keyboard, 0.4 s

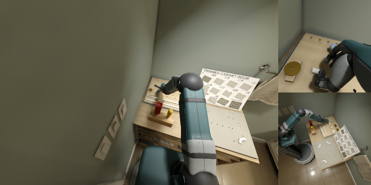R 188 788 662, -37 90 23, 53 0 85, 12, tips 17 28 107, 17 66 108, 6 43 74. Base. Camera 837, 0 78 62, 100 0 0

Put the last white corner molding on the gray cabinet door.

> a5 w5
